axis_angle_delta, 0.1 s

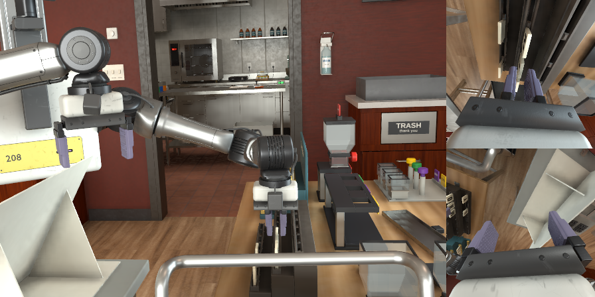R 552 46 357, 0 0 -100, 0 -100 0, 94. L 520 429 130, 0 0 -100, 57 82 0, 18. Base. Camera 1329 -110 508, -87 45 -19, 46 88 -5

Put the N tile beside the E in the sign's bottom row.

right position: 0.0 0.0 0.0
left position: 0.1 0.0 -0.8; rotation: 0.02 -1.00 -0.04 0.2
base: 0.0 0.0 0.0
